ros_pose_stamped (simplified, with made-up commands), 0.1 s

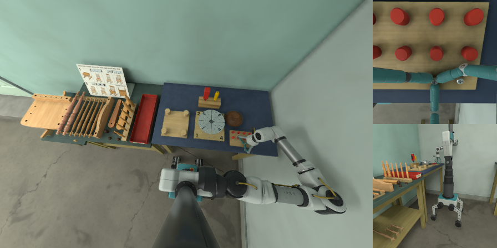R 320 -437 839, 0 0 -100, -50 -87 0, 8, tips 0 -10 167, 9 5 167, -9 5 167. Base. Camera 64 -5 1848, 36 4 -93, 11 -99 -1
pose: {position: {x: 0.3196, y: -0.4370, z: 0.8393}, orientation: {x: -0.967, y: 0.256, z: 0.000, w: 0.000}}
gripper: {position: 0.0080}
thumb: {thumb_x: 0.0000, thumb_y: -0.0105, thumb_z: 0.1673}
index: {index_x: 0.0087, index_y: 0.0050, index_z: 0.1673}
middle: {middle_x: -0.0094, middle_y: 0.0051, middle_z: 0.1673}
base: {forward: 0.0000, left: 0.0000, turn_left: 0.000}

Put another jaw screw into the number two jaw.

pose: {position: {x: 0.3203, y: -0.4362, z: 0.8490}, orientation: {x: -0.967, y: 0.256, z: 0.000, w: 0.000}}
gripper: {position: 0.0060}
thumb: {thumb_x: 0.0000, thumb_y: -0.0097, thumb_z: 0.1670}
index: {index_x: 0.0076, index_y: 0.0043, index_z: 0.1666}
middle: {middle_x: -0.0089, middle_y: 0.0046, middle_z: 0.1670}
base: {forward: 0.0001, left: -0.0001, turn_left: 0.000}
